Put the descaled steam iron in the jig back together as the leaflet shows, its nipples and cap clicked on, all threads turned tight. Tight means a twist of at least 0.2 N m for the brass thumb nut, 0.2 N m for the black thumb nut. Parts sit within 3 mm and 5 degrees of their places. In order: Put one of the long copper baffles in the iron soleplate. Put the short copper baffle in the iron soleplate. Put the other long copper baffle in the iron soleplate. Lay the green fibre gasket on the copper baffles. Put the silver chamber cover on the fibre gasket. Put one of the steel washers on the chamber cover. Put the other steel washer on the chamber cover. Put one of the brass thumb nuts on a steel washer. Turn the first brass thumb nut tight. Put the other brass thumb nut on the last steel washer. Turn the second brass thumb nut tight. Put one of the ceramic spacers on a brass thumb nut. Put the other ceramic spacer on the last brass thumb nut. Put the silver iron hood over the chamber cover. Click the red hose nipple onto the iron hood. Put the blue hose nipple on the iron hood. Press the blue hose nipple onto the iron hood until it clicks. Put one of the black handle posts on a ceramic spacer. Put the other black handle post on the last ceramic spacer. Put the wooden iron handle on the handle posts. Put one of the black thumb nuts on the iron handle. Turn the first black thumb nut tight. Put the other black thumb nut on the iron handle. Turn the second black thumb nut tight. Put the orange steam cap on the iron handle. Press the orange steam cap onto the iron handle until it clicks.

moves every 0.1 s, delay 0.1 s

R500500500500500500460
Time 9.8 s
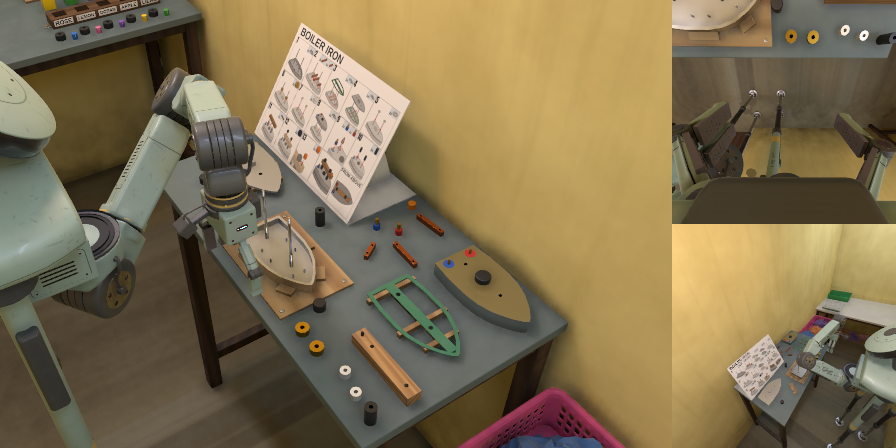C542 R457701447500600500555500416120e428672526

R503503502500496500460
R507509506499491501460
R516515516498484502460
R528520526498479502460
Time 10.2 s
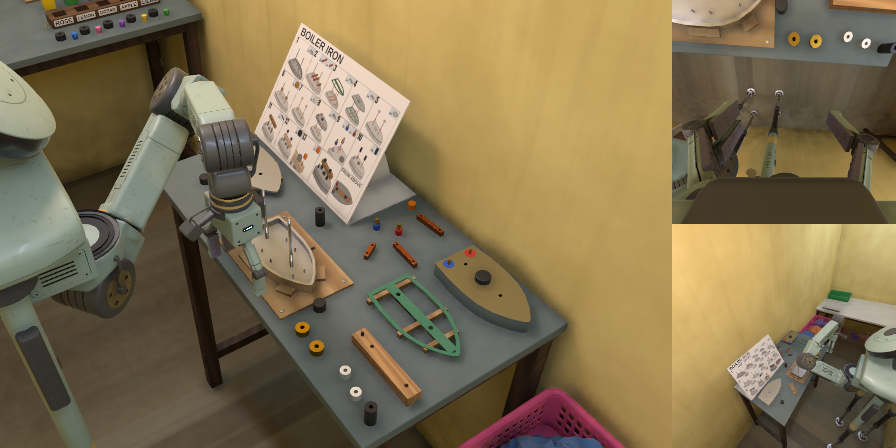C542 R460704449499600499565500424097e426673528

R538522534498476502460
R542522538498476502460e489512512
R544521541497476502460e491511510
R545520541497476501460
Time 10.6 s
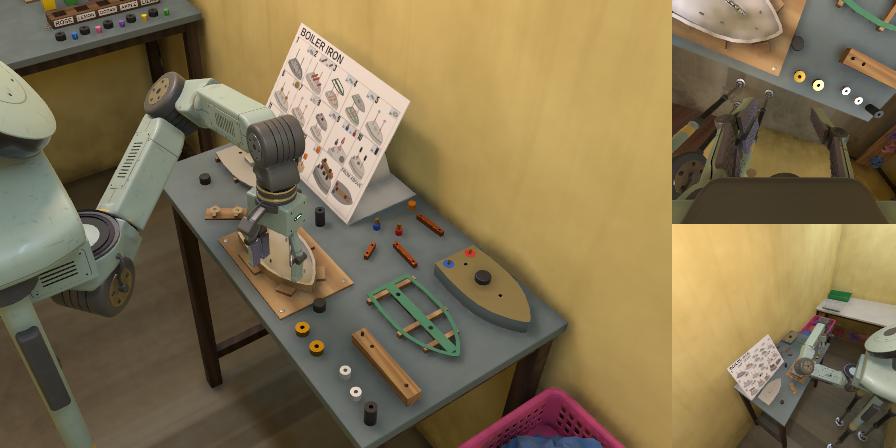C542 R475712462496600495584501446065e423677532

R546520541498477500466
R546520541498477500500
R546519541497477500500
R546519541497477499500
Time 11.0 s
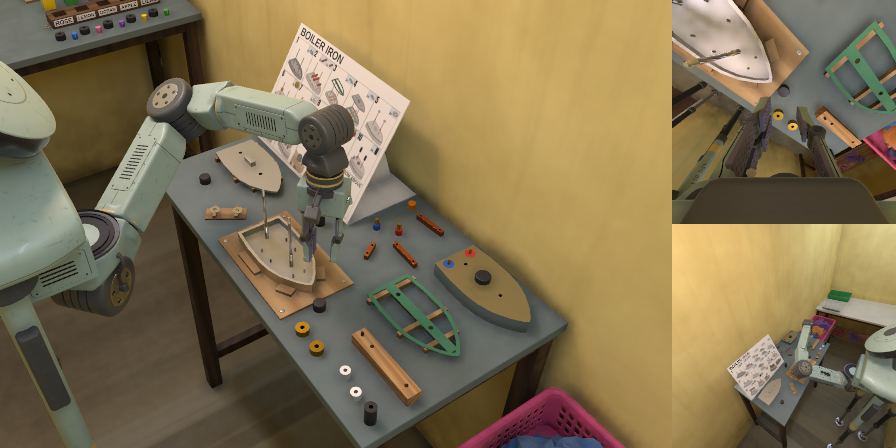C542 R493721479496599489597501477028e423682534

R546520541498477499500
R546521541498476499500
R546521540498476499500
R546521540497475498500
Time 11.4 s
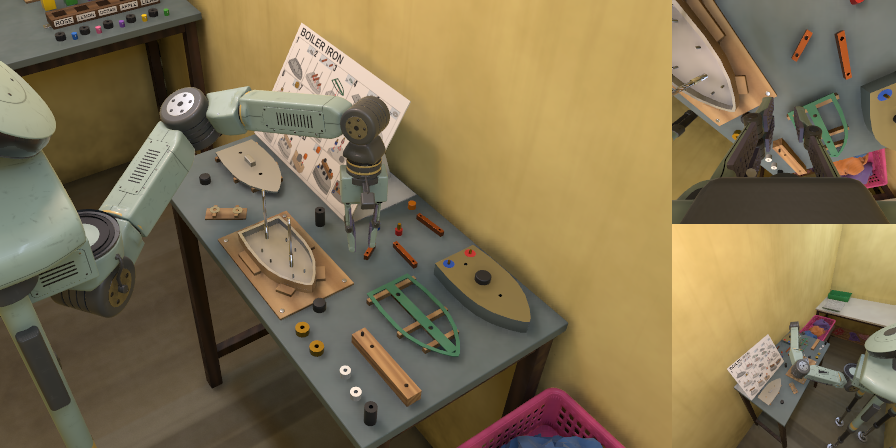C542 R512729496501599485599501510026e428687534

R541520536497476498500
R534519530498478498500
R525516521499482498500
R515512511499486498500
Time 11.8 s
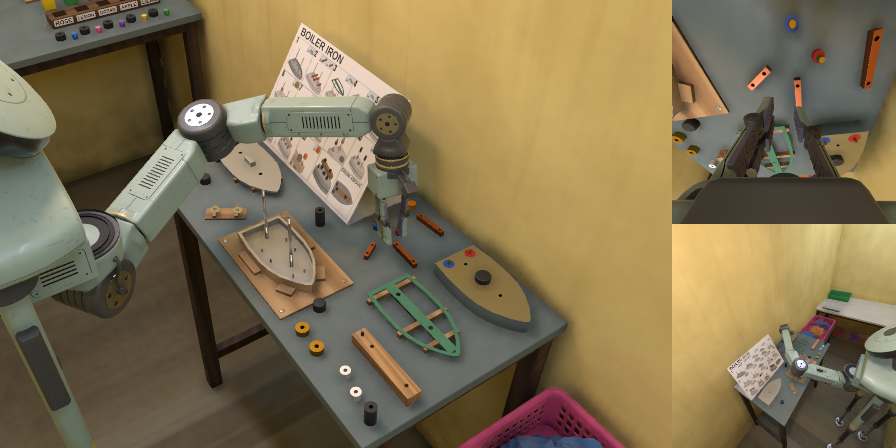C542 R529738510508598482590501544026e436694533

R507507505499491498500
R502503502
hold
hold
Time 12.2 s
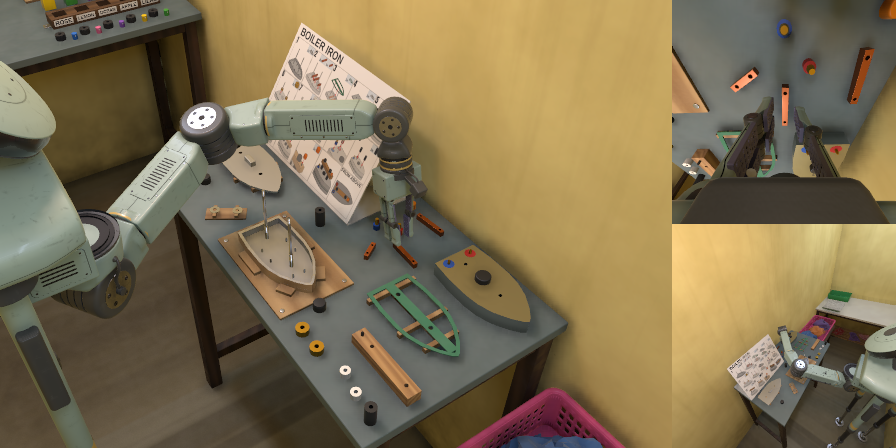C542 R531740512511598482586500551026e436695533

hold
R501510501
R501521502
R501525501
R500519500
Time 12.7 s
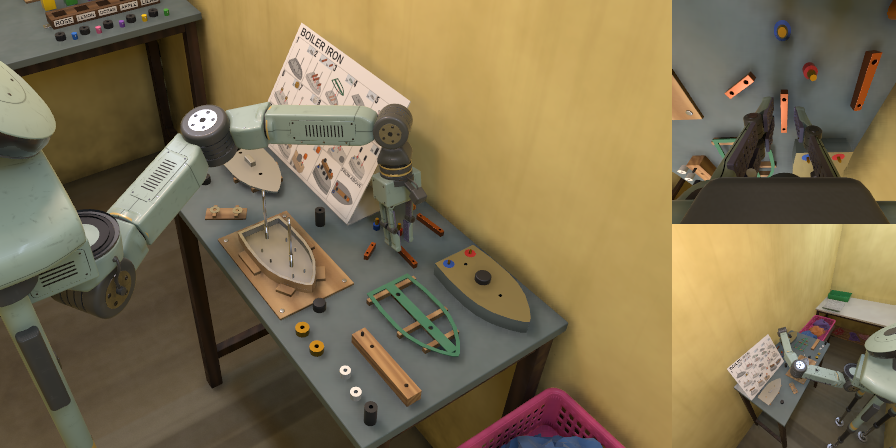C542 R531746512510598482586500551026e435697534

R500510500
hold
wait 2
R500500500500500500482
hold
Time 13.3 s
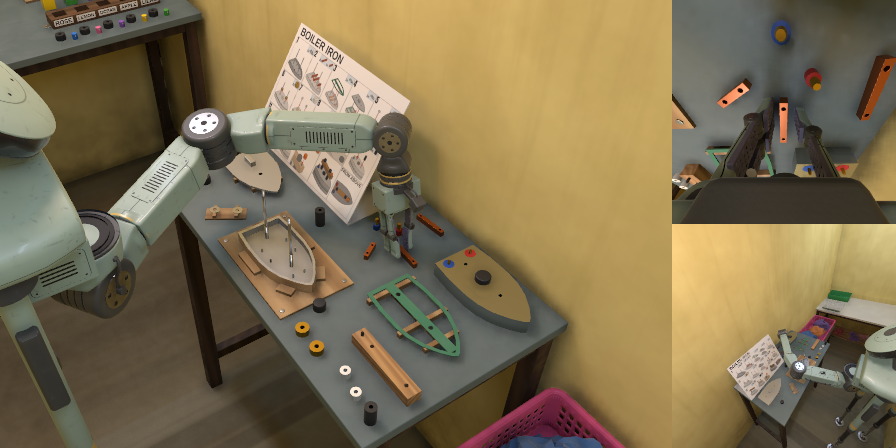C542 R531749512510598482586500551026e435699535

hold
hold
hold
hold
hold
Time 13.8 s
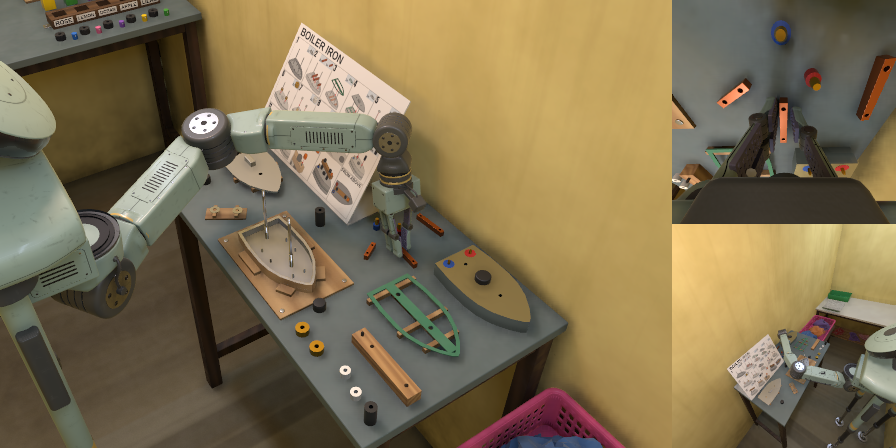C542 R531749512511598482586500551010e435699535

hold
hold
R500500500500500500497
hold
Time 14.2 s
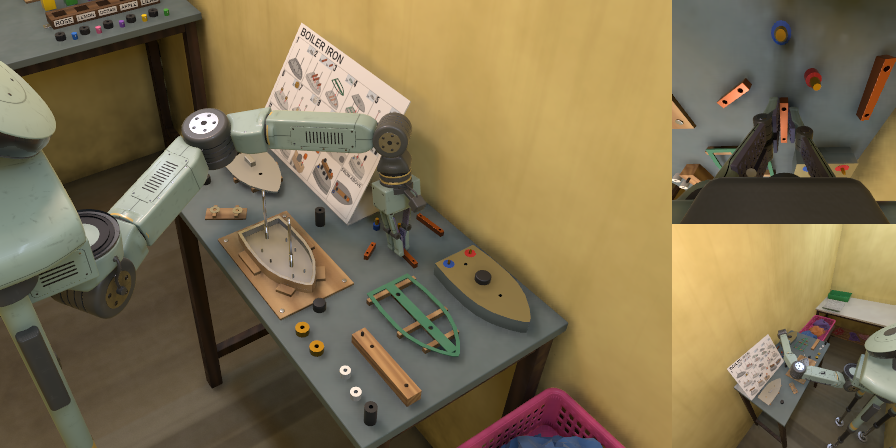C542 R531749512511598482586500551010e435699535

hold
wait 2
R500493500500502500500
R499487500500506500500
R494485502500517500500
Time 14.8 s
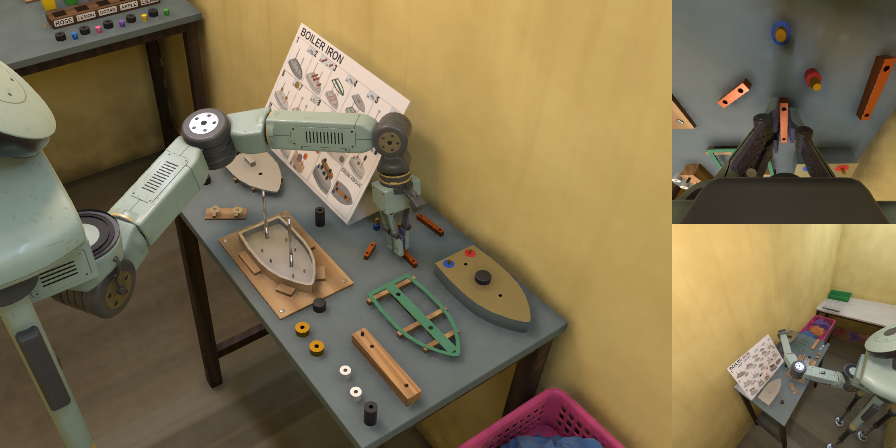C542 R531748512510598482587500550010e435699534

R486487505501529500500
R478487508500539500500
R471488509500544500500
R467489508500546500500
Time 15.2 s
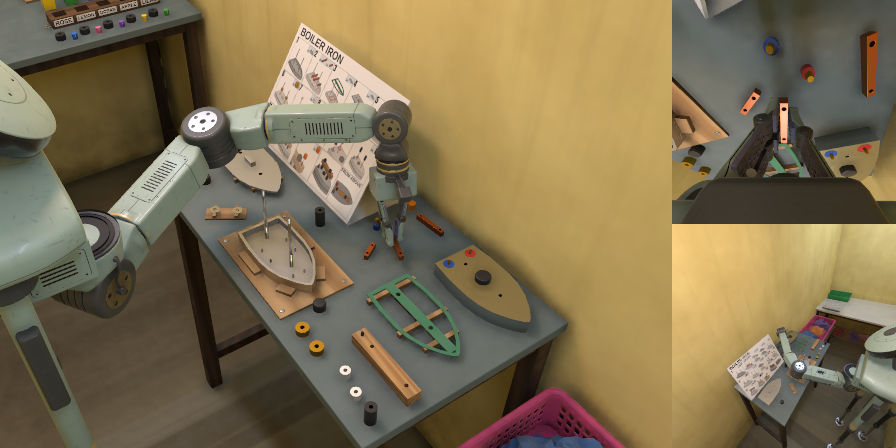C542 R526743514503598480599500516010e435698534

R464490506500546500500e486497506
R460490504500546501500e480486505
R457491502500543501500e476483506
R457491498500538501500e474489507
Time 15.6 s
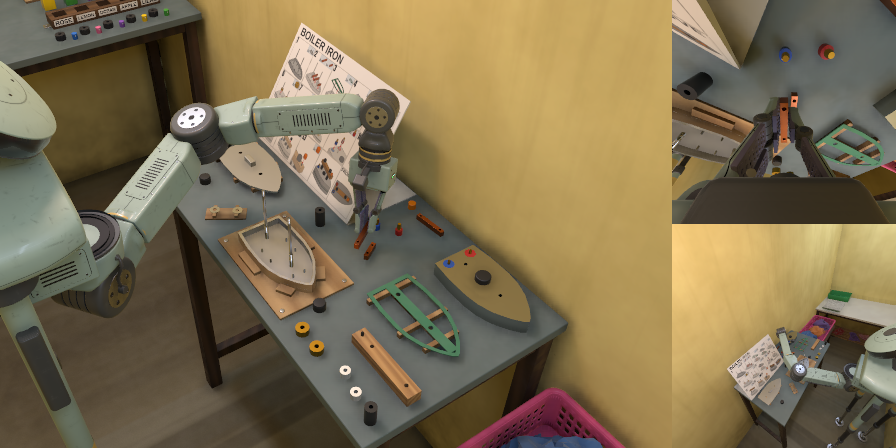C542 R511738517491598482588499453010e429696537

R457492496500533501500e471487506
R457494492500522501500e465483505
R455495487500512501500e462484505
R455498482e462493506
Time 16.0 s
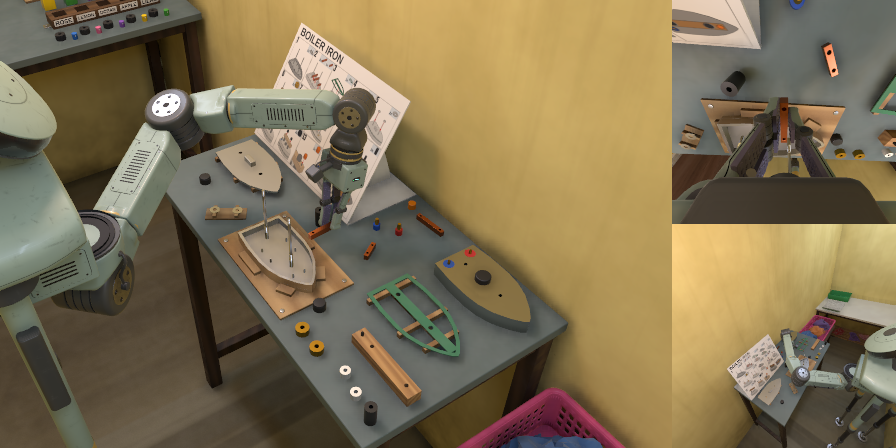C542 R494735516483598488558500419010e416690540

R457502480e464497505
R469505483e474500504
R481507487e485502503
R492506493e494503502
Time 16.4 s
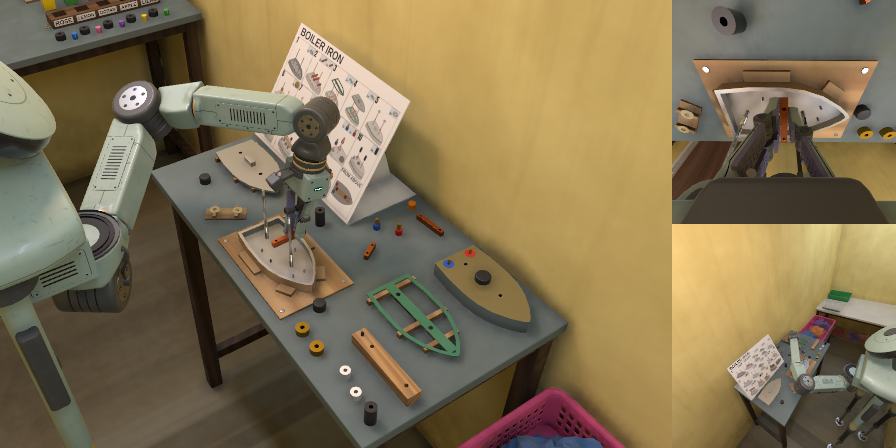C542 R476736508483598489555500417010e401688542

Re498500500
hold
hold
hold
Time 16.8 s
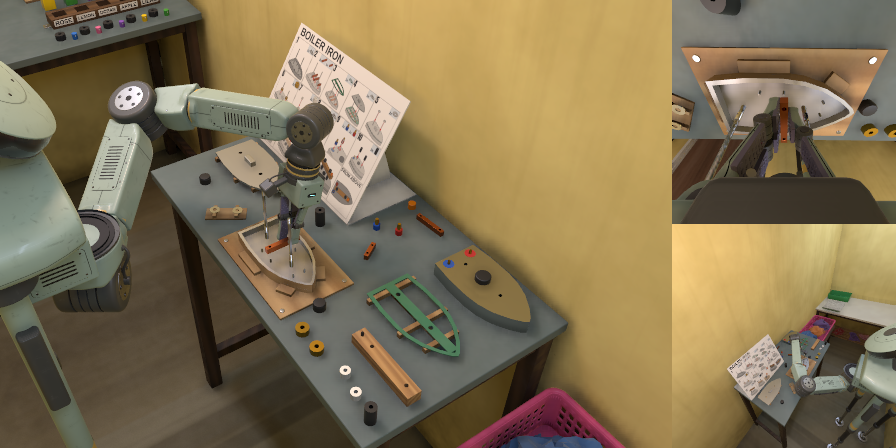C542 R475737507482598489555500417010e401688542

hold
hold
R500507500500501500500
R500513500
R500515500
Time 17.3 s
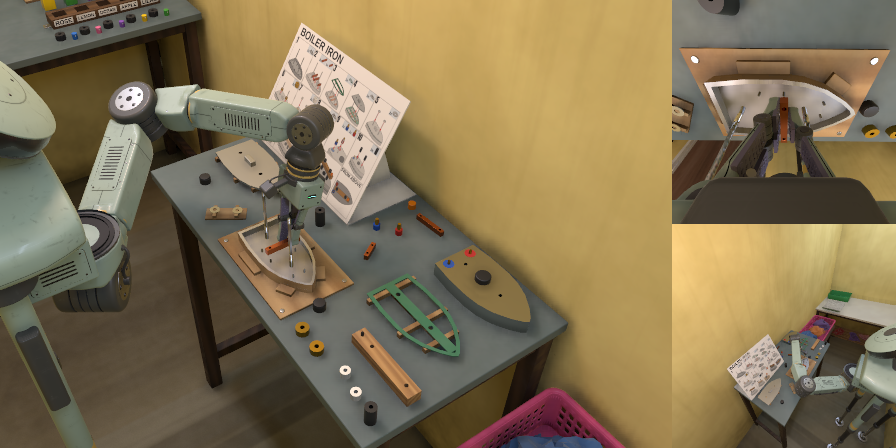C542 R475740507482598489555500416010e401690543

R500513500
R499511500
R500509500500500499500
R500505500
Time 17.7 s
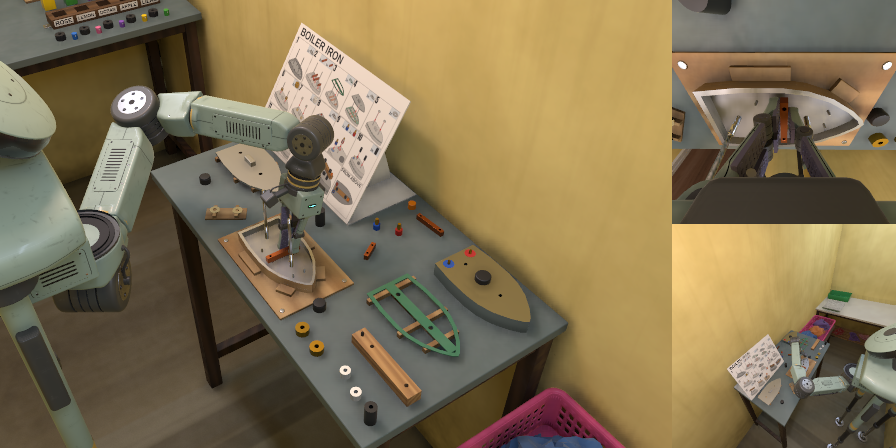C542 R475745507483598489555500416010e401692543

hold
hold
R500501500500500500504
hold
hold
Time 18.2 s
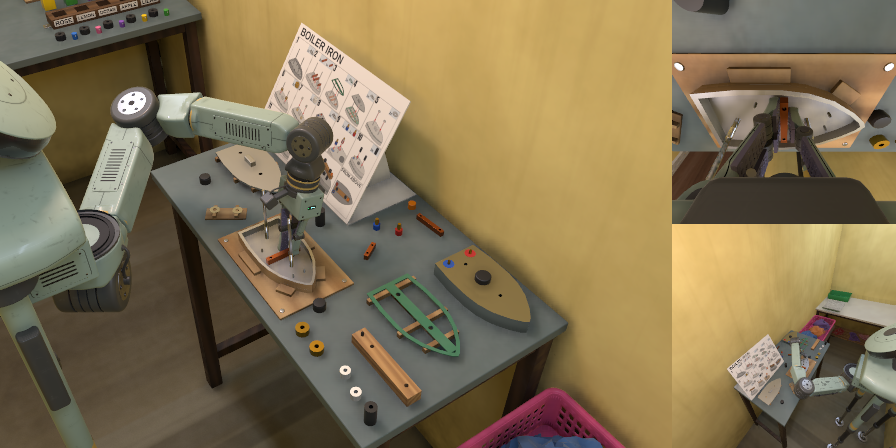C542 R475745507483598489555500416010e400693544

hold
hold
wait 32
R500490500
R500478500
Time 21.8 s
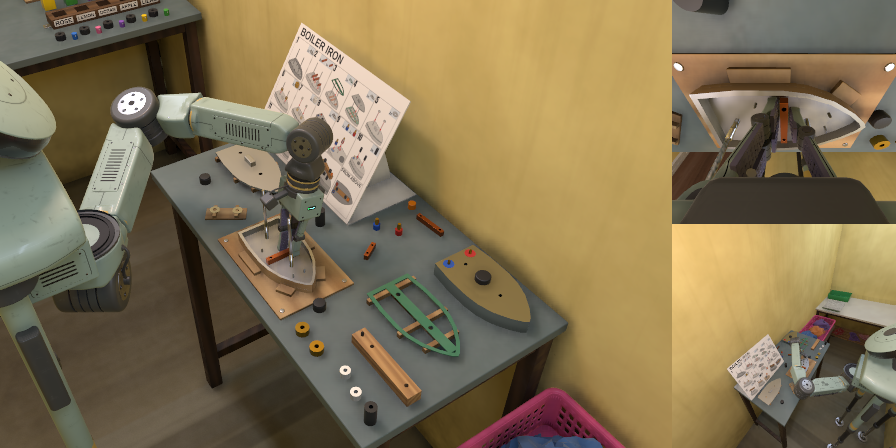C542 R475745507483598489555500416014e400693544

R500463500
R500454500
R500449500e502475490
R500447500e503473488
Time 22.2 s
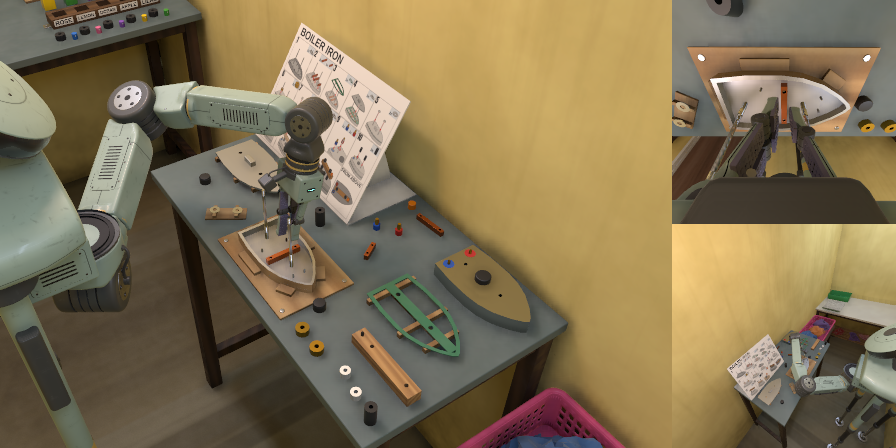C542 R475732507483598489555500416014e401687542

R500450499
R500457499
R500469500
R500479500
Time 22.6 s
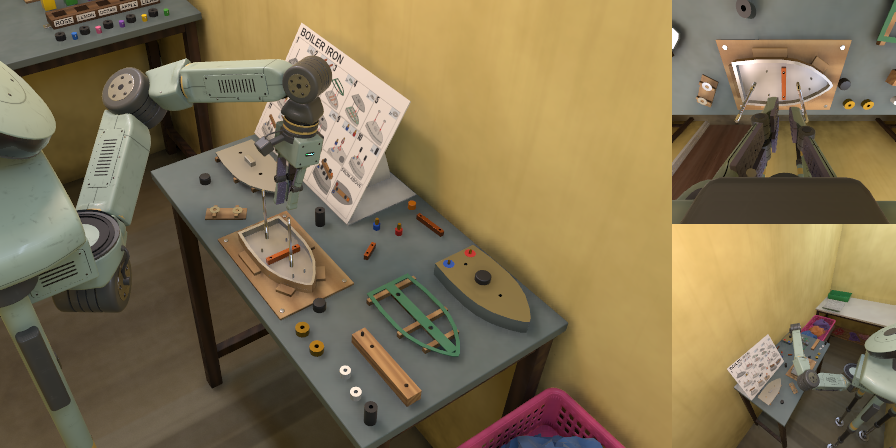C542 R475712507483598489555500416014e402678537

R500490500
hold
hold
hold
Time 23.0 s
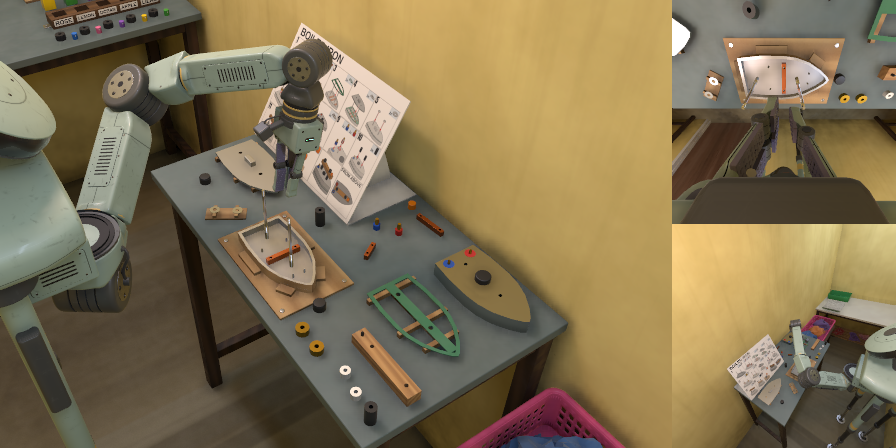C542 R475706507483598489555500416014e403675536

B500498500
B500494500
B499487500
B499480500
B498473500
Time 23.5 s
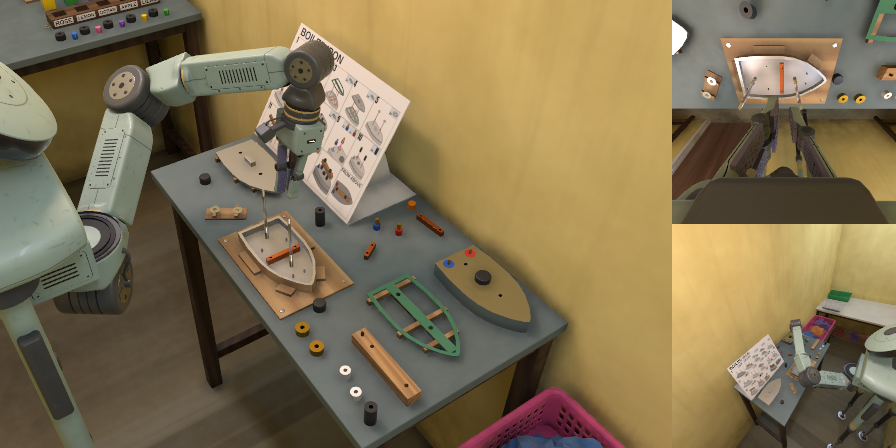C542 R476706505483598489555500416014e404676534

B498467500
B498463500
B498460500
B498459500
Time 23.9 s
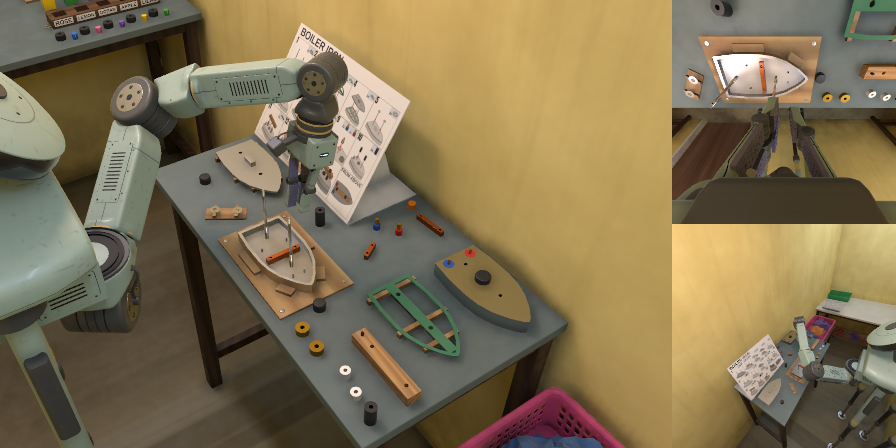C542 R484706492483598489555500416014e412675519

B498457500
B498458500
B497460500
B497463501
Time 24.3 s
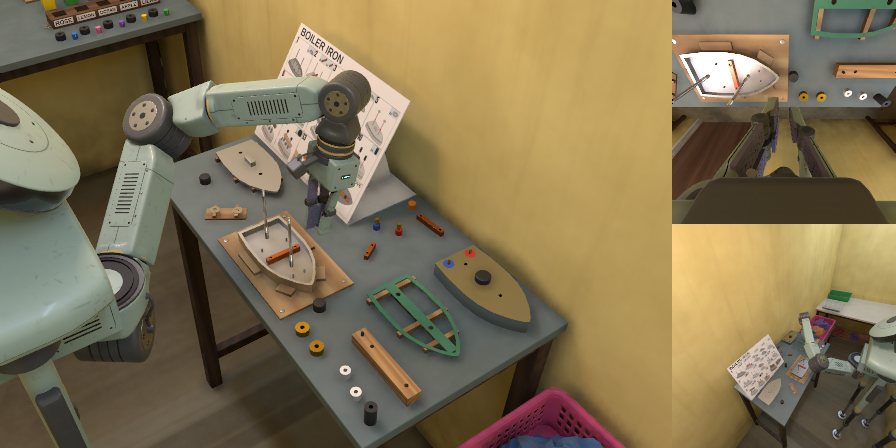C542 R492706479483598489555500416014e419675508

B498466501
B499471500
B499478499
B499485500
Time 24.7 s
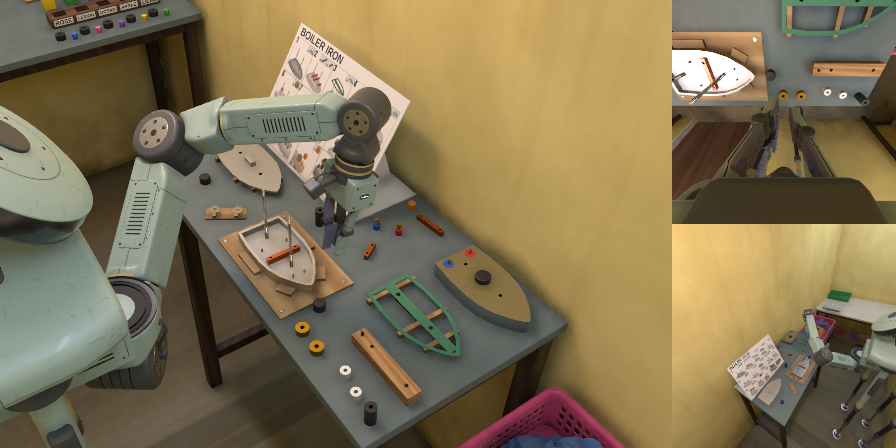C542 R499706465483598489555500416014e427675494

B499492500
hold
hold
hold
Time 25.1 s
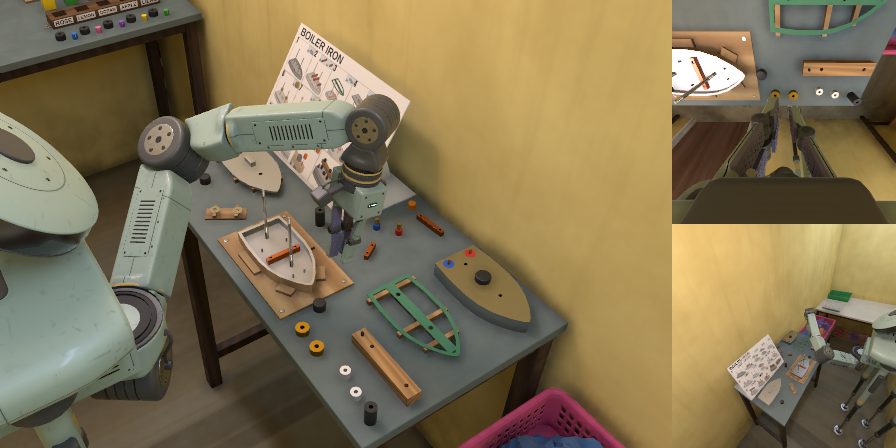C542 R501706463483598489555500416014e428675492

hold
hold
R502499505502497497512
R504500513505493493500
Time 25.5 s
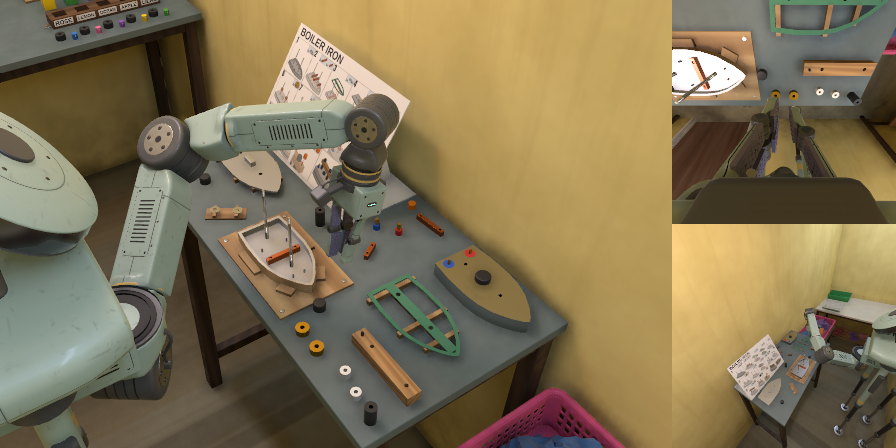C542 R500706463483598489555500416014e428675492

R507507525508489490500
R510517536510487488500
R513525542511486488500
R514530546512485488500
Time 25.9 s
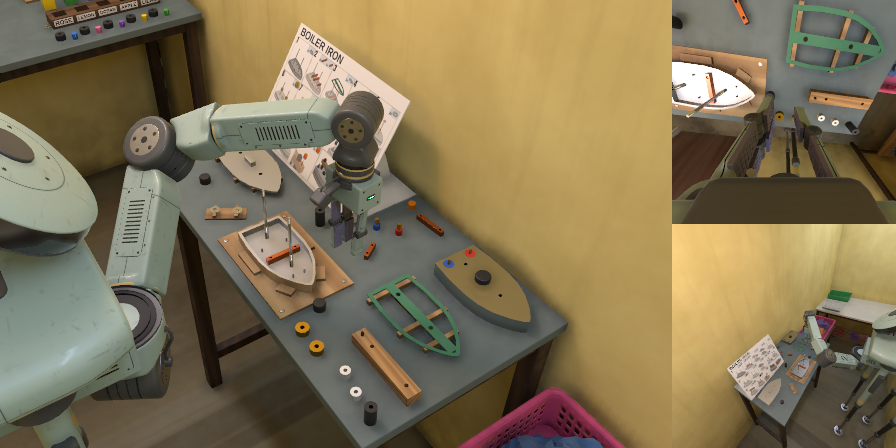C542 R504710474499600499568500426026e422676493

R514532546513486488500
R513534546514486489500e488522510
R512534544514486490500e492523510
R512535540513487491500
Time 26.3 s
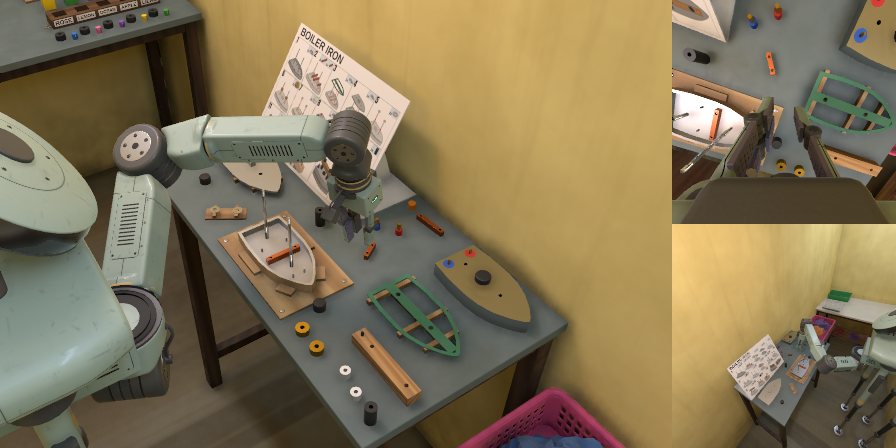C542 R510724493512598518581500441026e415683496

R510533534513488492500
R507528526511490494500
R505520516508493496500
R503514508506495497500
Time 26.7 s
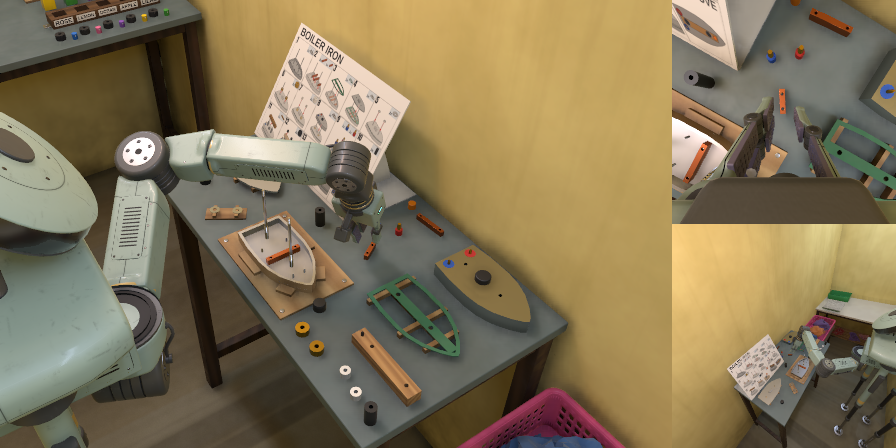C542 R514736506518592536589500455026e414688498

R501507503
R500503501
hold
hold
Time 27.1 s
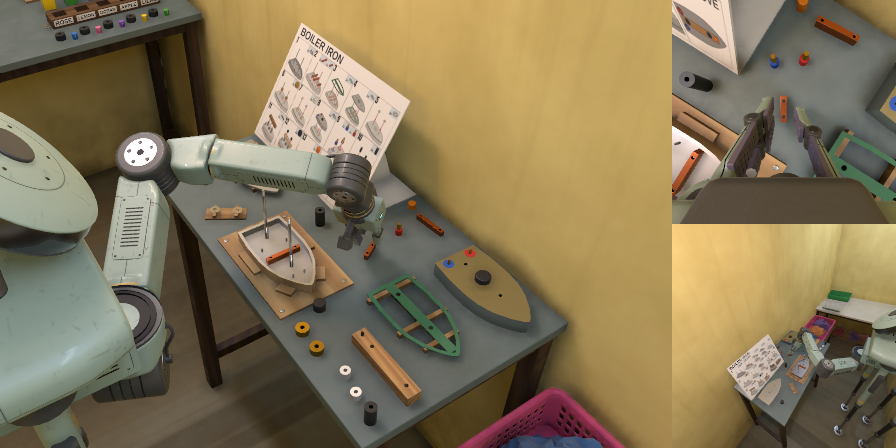C542 R514739507518590540591500458026e414689499

hold
R500511500
R500521500
R500524500
R500518500
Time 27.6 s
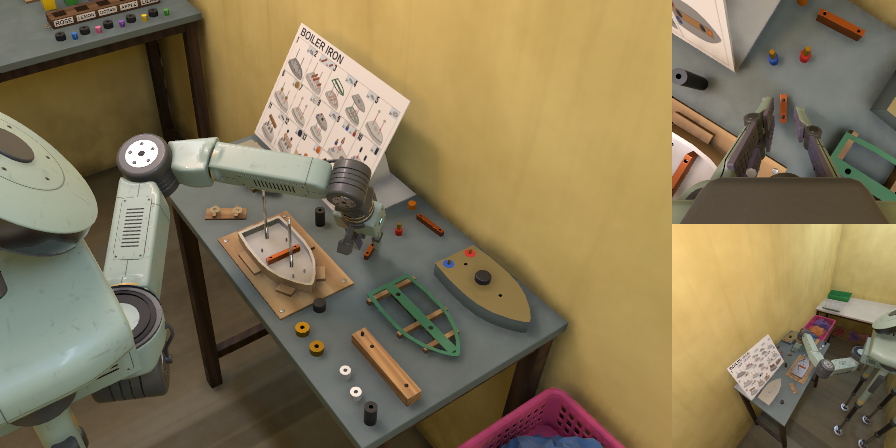C542 R514743507518590540591500458026e414690499

R499510500
hold
hold
R500500500
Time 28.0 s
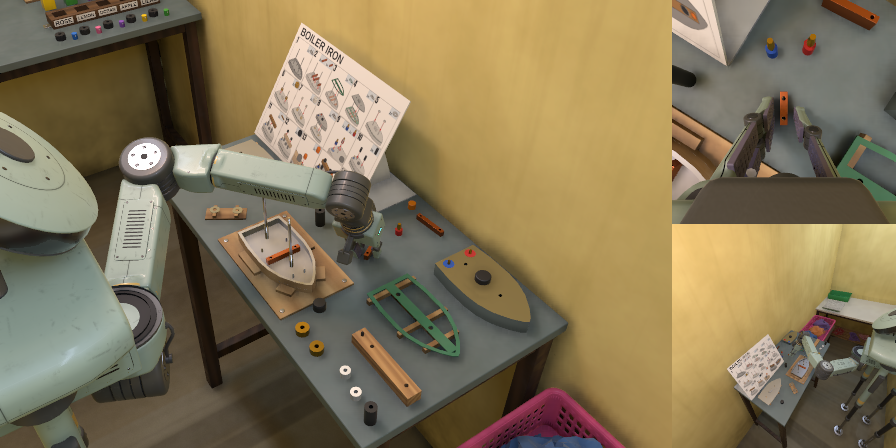C542 R514748507518590540591500458026e414692500

R500500500500500500482
hold
hold
hold
hold
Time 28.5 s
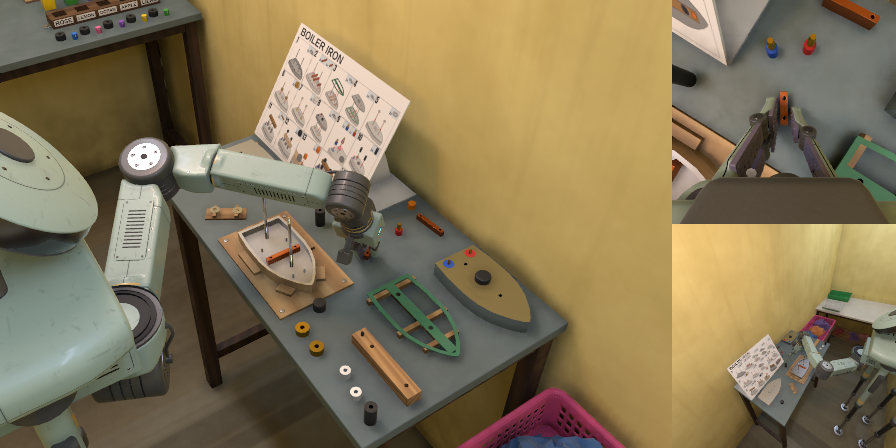C542 R514748507518590540591500458010e414693500

hold
hold
R500500500500500500497
hold
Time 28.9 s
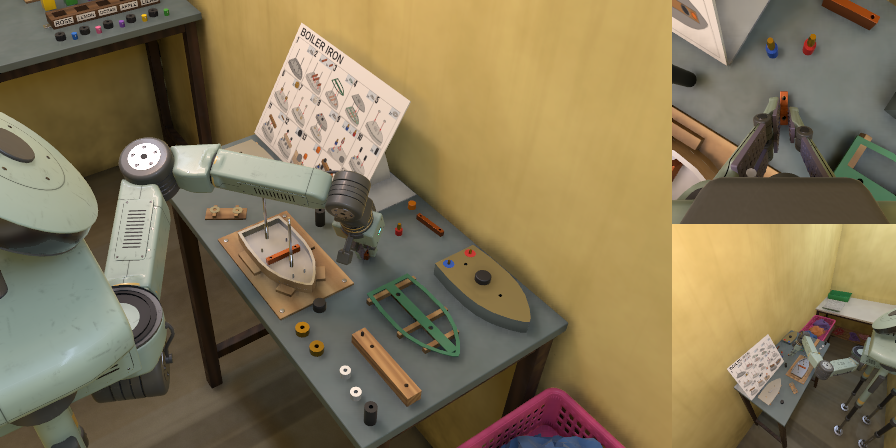C542 R514748507518590540591500458010e414693500

hold
hold
hold
R500492499
R498484497500502500500
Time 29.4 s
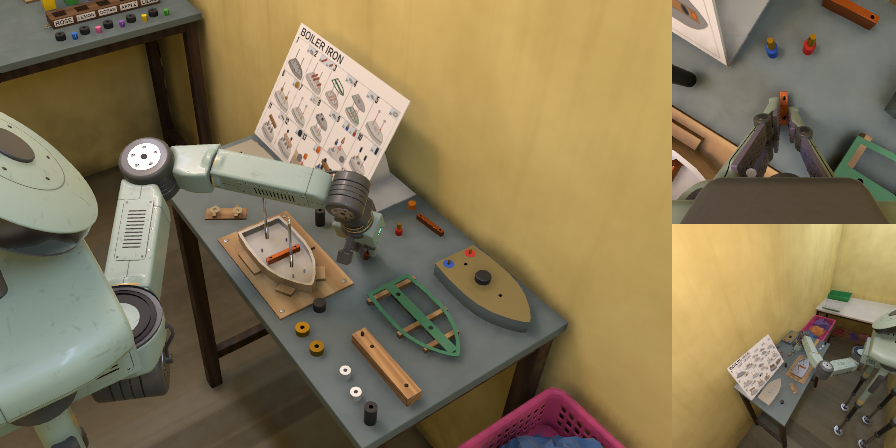C542 R514747507518590540591500458009e414692500

R492479486500507500500
R483480474500512500500
R470479465500516500500
R458480463500519500500e450504492
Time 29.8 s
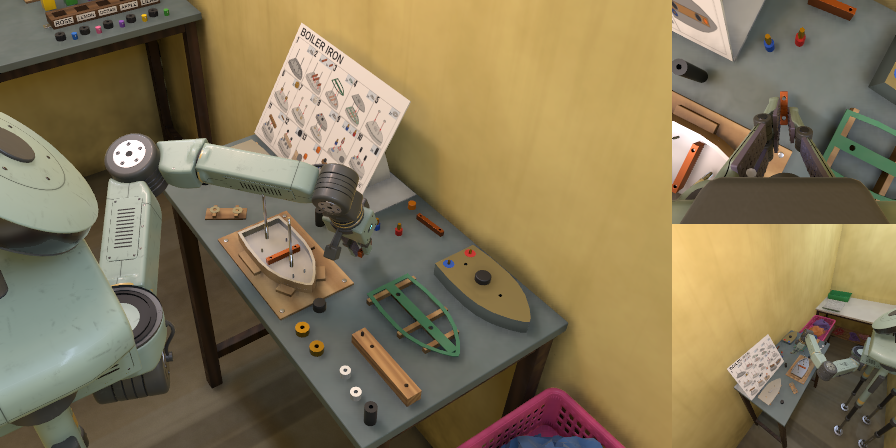C542 R507739498524590537583500445009e405689498

R448484469500520500500
R445489478500520500500
R448495488499518501500
R455500496499515501500
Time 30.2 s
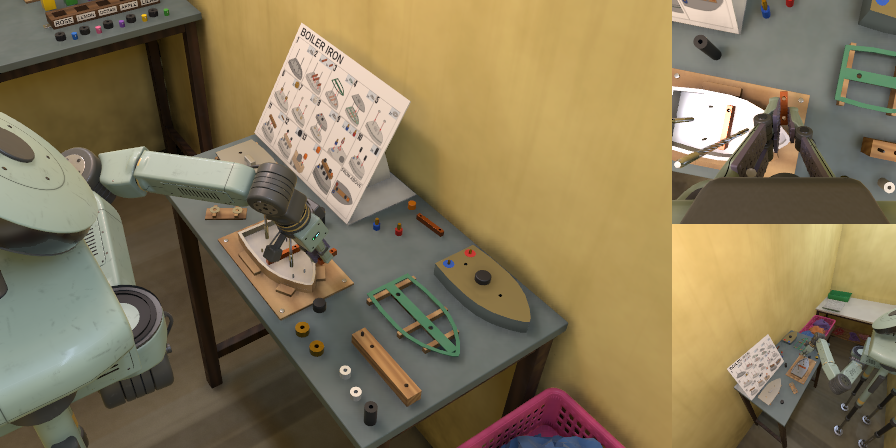C542 R486734489534589529565500424009e379696492

R468506501499512501500
R482508502500508500500
R492506501500504500500
hold
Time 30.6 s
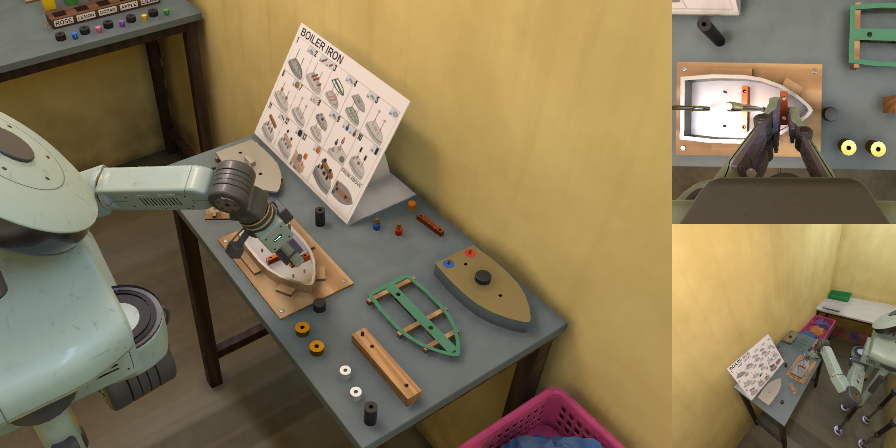C542 R476736489537589525555500417009e368705488

R500501500
R500500501500500501500
R500500500
R500500500
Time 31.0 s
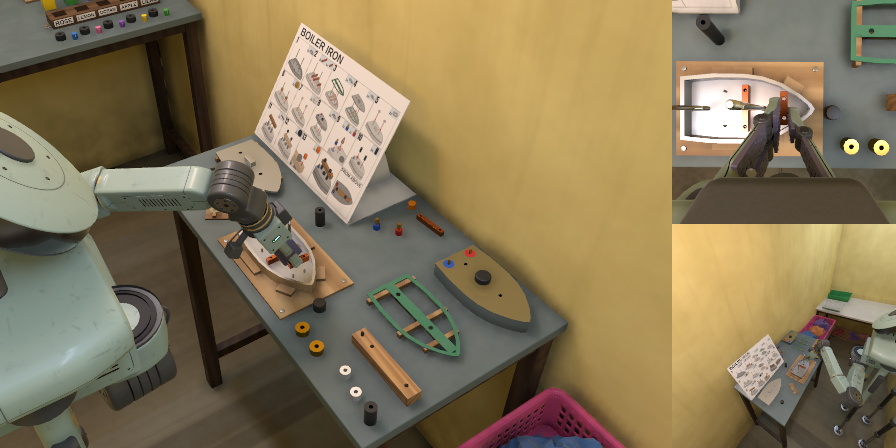C542 R476736489536590525555501417009e368705488

hold
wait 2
R500507500
R500513500
R499516500500501499500
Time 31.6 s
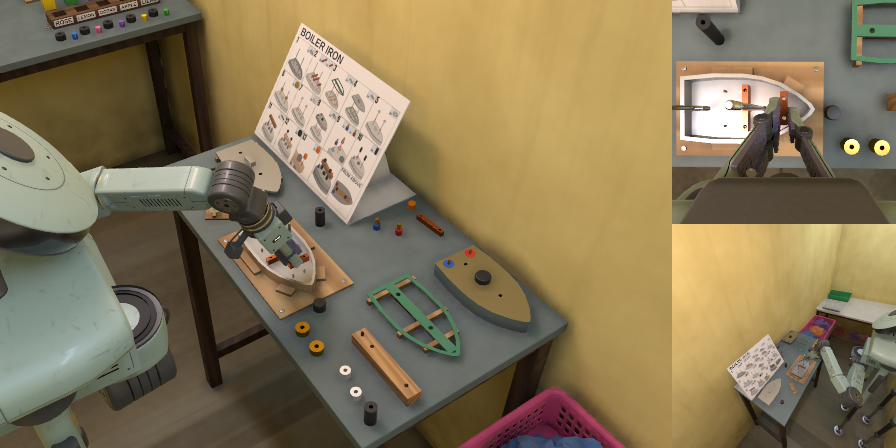C542 R476738489536590525555501417009e368706488

R499513500
R500510500
R500508500
R500505499
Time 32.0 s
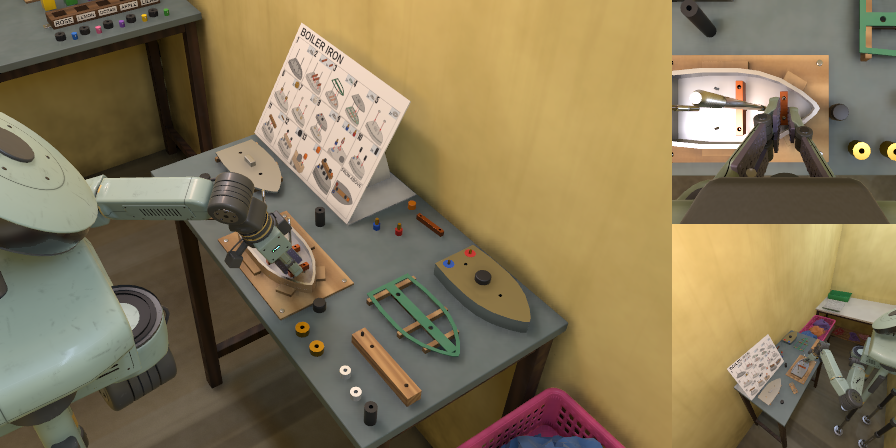C542 R476743489537589524554500416009e366709487

R500502500
hold
hold
R500500500499500500504
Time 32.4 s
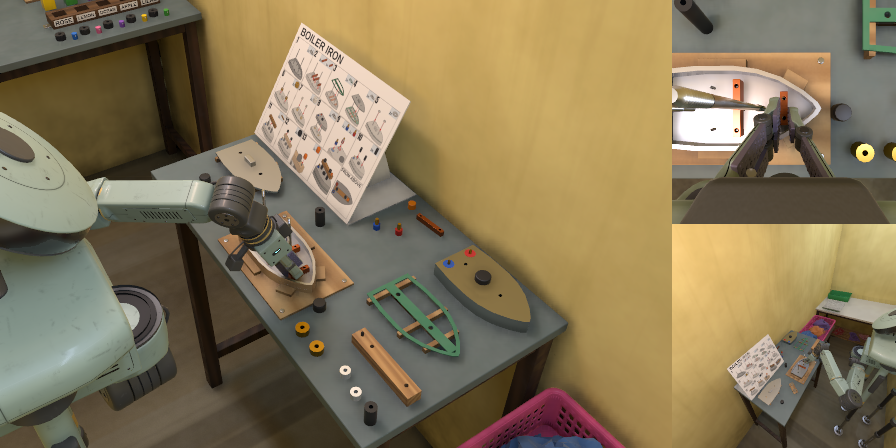C542 R476744489537589524554500416009e366710487

hold
hold
hold
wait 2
R500490500
